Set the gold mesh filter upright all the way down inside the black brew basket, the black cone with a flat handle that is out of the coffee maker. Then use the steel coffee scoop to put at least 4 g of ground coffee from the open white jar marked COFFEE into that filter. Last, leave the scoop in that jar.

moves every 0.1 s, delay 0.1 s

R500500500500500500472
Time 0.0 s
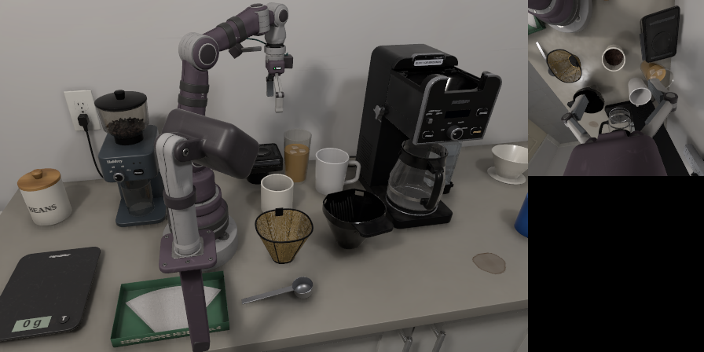C532 R507576450500600500484500599092e471539420

R501506493
R501516482500500500460
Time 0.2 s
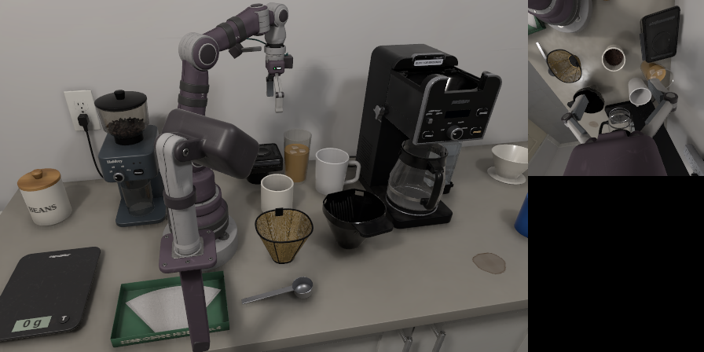C532 R507576450500600500484500599092e471539420

R502529468500500500460
R503540457500500500460
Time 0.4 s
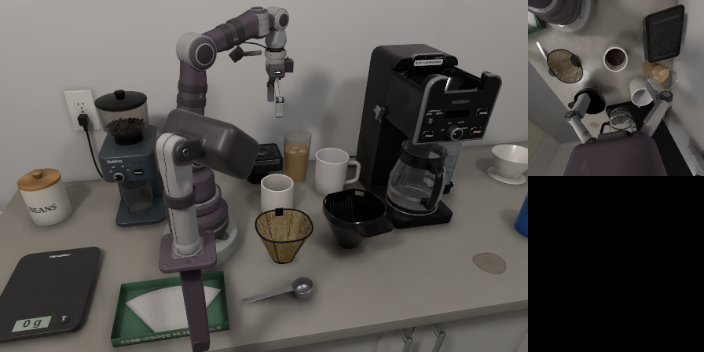C532 R507578447500600500484500599083e470539419

R503548450500499500460
R503553447500499500460
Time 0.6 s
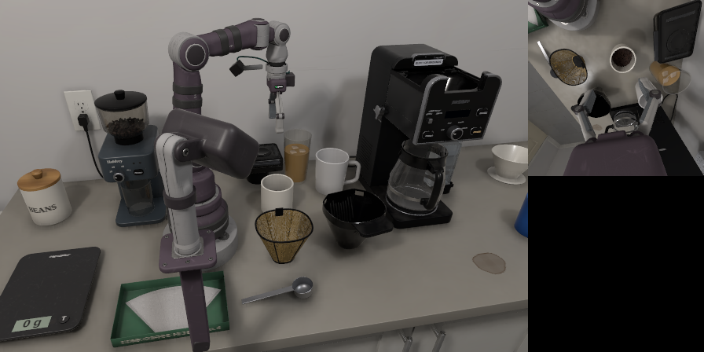C532 R508587438500600501484499599061e466538415

R503555447499499500463
R502554449499500500500
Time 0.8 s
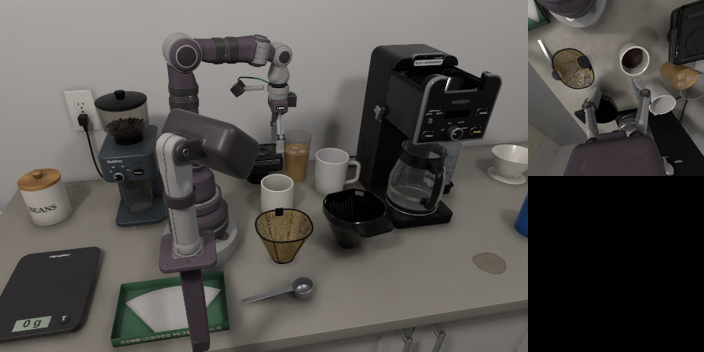C532 R508593432500600501483499599047e465538414

R502550454
R501544461
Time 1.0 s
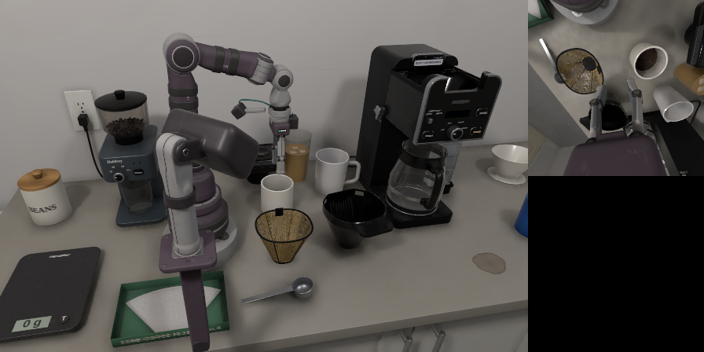C532 R508604422500600501484499599024e465538413

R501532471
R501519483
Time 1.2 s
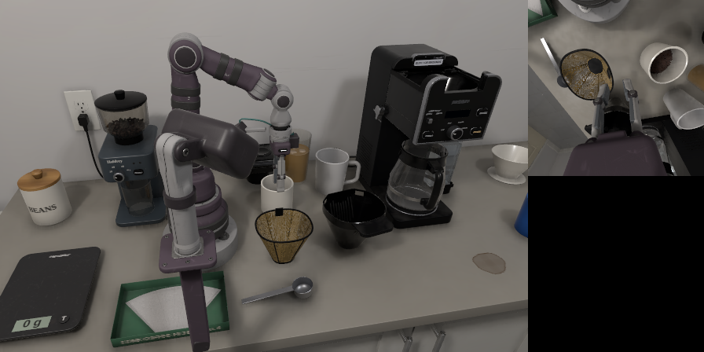C532 R508609418500600501484499599024e467538413

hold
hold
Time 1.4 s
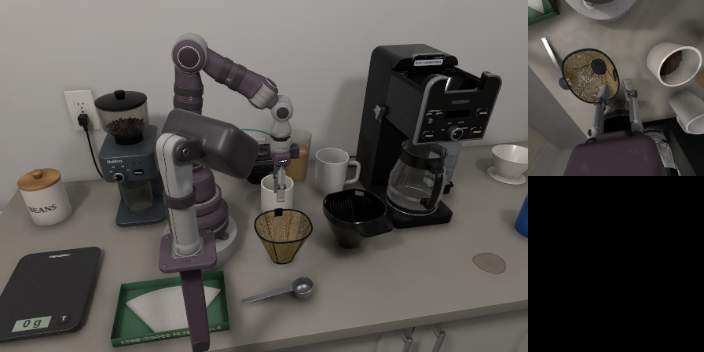C532 R508612415500600500484500599024e468538414

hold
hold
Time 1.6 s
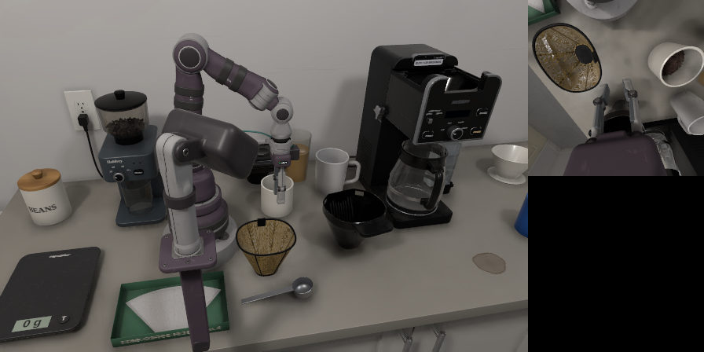C532 R508612415500600500484500599024e469538414

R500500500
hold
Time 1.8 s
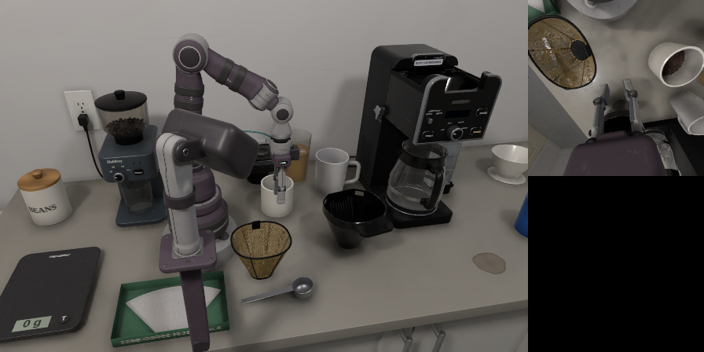C532 R508612415500600500484500599024e469538414

R498500499
R493500494500499502500
R486500487499498504500
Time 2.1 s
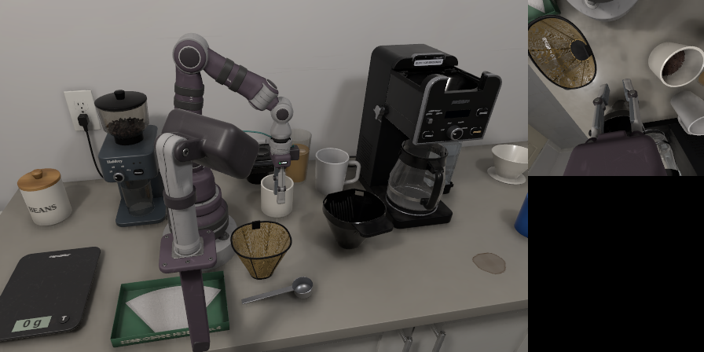C532 R508612415500600500484500599024e469538414

R478501480499497507500
R473501476498496508500
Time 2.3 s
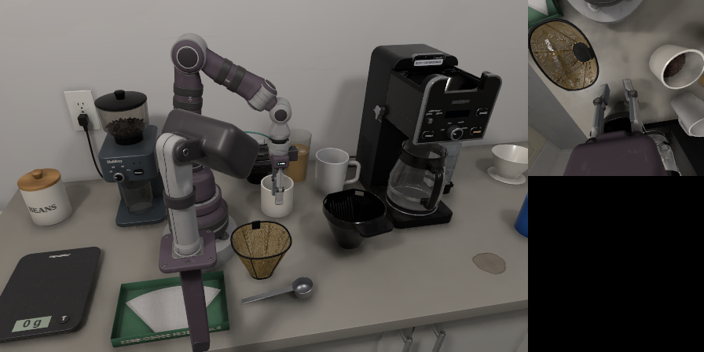C532 R507612414498600500483500598024e468538413

R473501476498496508500
R476501479498497507500
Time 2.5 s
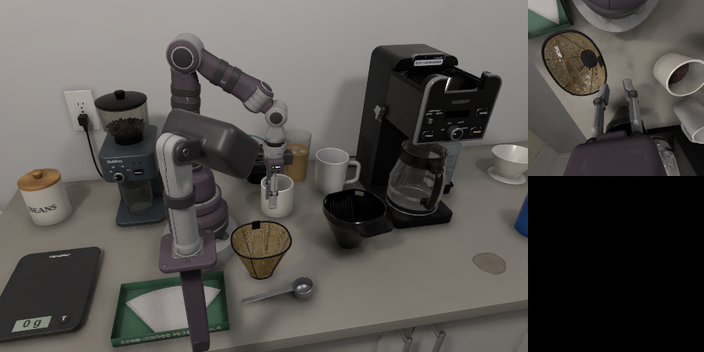C532 R503613410494600499481500598024e466538413

R484500486499498505500
hold
